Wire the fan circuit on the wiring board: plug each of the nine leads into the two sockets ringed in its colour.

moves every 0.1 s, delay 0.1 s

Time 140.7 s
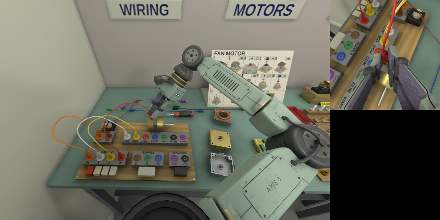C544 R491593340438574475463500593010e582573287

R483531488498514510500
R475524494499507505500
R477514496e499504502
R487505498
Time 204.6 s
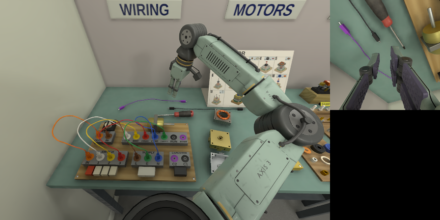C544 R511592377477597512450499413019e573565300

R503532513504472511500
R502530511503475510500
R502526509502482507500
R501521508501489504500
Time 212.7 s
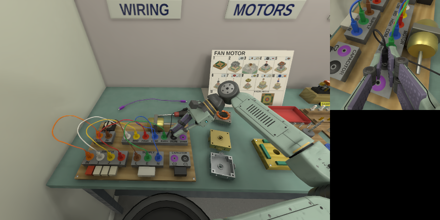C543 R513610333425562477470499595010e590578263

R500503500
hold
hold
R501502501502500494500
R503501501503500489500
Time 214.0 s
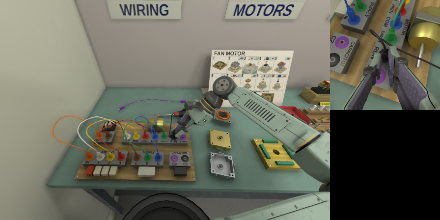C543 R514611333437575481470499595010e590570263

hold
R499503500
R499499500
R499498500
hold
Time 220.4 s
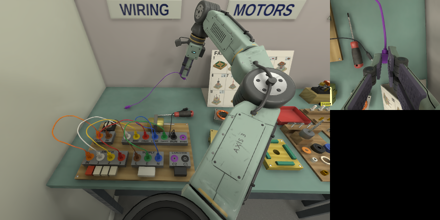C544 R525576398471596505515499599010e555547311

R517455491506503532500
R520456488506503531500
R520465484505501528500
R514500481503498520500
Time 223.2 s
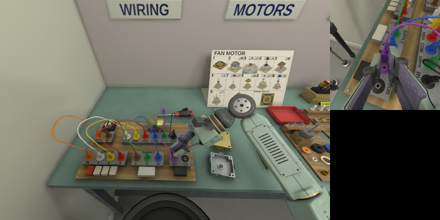C544 R511605309426563477470499595010e589602246

hold
hold
hold
hold
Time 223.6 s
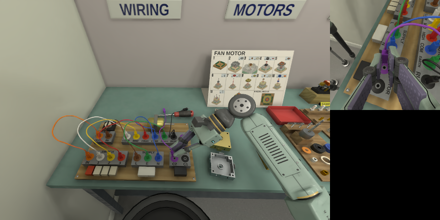C544 R511605309426563477470499595010e589602246

hold
R501506501
R502511501
R502510500
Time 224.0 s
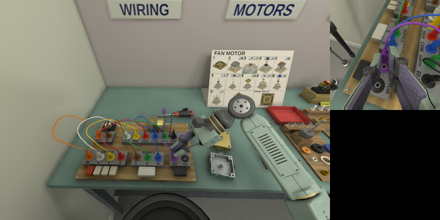C543 R512607309426563477470499595010e589603246

R501507500
R501506500
R500505500
hold
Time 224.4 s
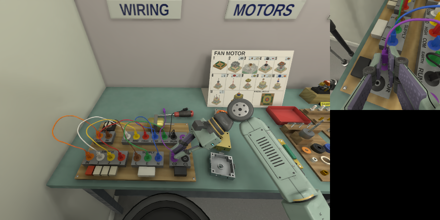C543 R512610309425562477470499595010e588605245

hold
R501502501501500494500
R503502501503500490500
R504501501504500487500
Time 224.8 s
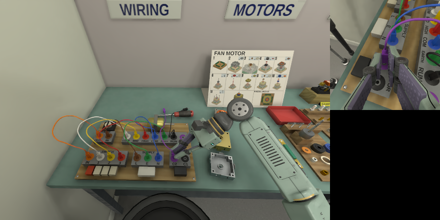C543 R512610309428566478470500595010e588605245

R504502501504500488500
R502505501502500492500
R501509501501500496500
R500510500
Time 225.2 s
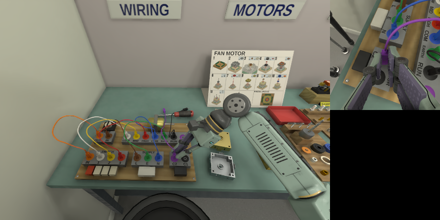C543 R513610310436575480470500595010e590598247

R500510500
hold
hold
hold
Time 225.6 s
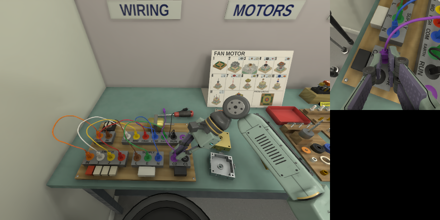C543 R514611310436574481470499595010e590599246

R499502501
R499498501
R499497500
hold
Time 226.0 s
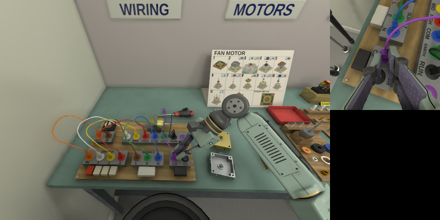C544 R514611309438576480470500595010e590598246

hold
R500499501
R500501501500500501510
R500501501500500501509
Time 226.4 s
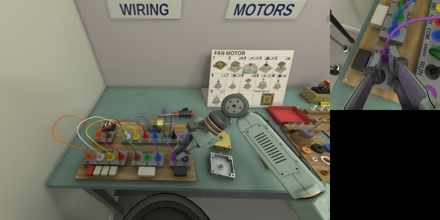C544 R513611309438576481470500595010e590598246

hold
hold
R502498500
R508489502
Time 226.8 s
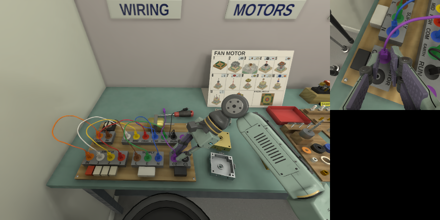C544 R513611310437576481470500595019e590598247

R515478505500499499500
R520466511502493494500
R520460519505486489500e503444534
R507467531508479485500e498430546
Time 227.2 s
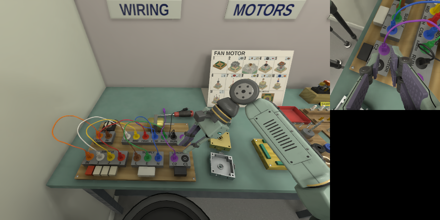C543 R520601313443579478464499593019e591592250

R493478542510476482500e488425556
R483490546511476482500e479434556
R481494548513475483500e474444552
R482497547515475485500e473463547
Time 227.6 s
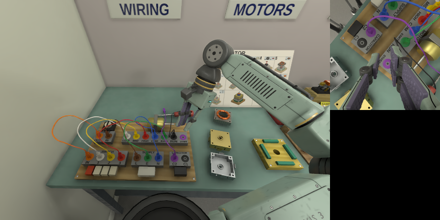C544 R517592330472593476435500576019e587562271

R481499549517475486500
R482500547518476488500
R482500546519475489500
R483504545520475491500e485498523
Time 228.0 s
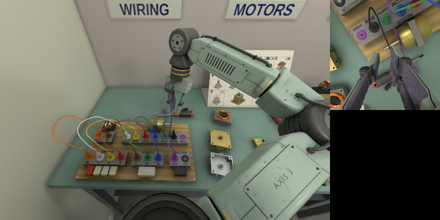C544 R510591350496600493412500548019e575551290

R483510545521475493500e490503517
R485518541522475495500e498512509
R486525537522475497500e506528506
R489531531521476499500e512537500
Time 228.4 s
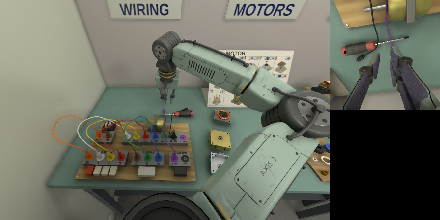C544 R503596367503597522401500514019e571552298

R491533524518479500500e514538495
R494530517514485500500
R495524512509491501500
R497514506504495501500
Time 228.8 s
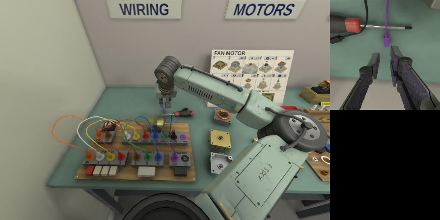C544 R500608377495590543401500488019e575566298

hold
R500501500501500500500
hold
hold
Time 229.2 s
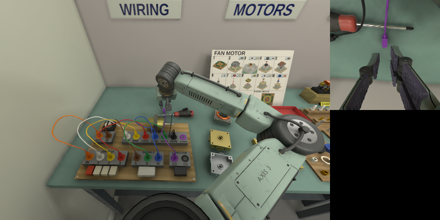C543 R499610378493589546401500485019e576570297

R500507500
R500514500500501500500
R500517500
R500516500500501500500
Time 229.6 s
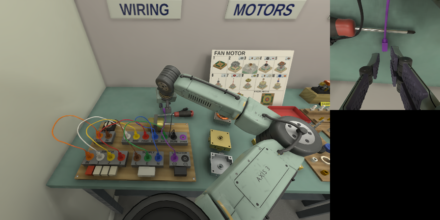C544 R499614378494589546401500486019e576571297

R500514500e501504500
R500512500e500503500
R500509500e501502499
R500507500
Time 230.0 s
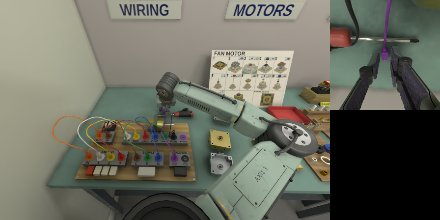C543 R499620378494589545401500487019e576574297

R500503500
hold
hold
R500503500499500500481
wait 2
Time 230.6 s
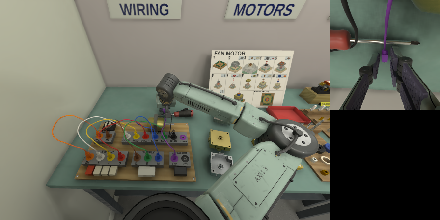C543 R499620378494589546401500487019e576574297

hold
R502502500
hold
hold
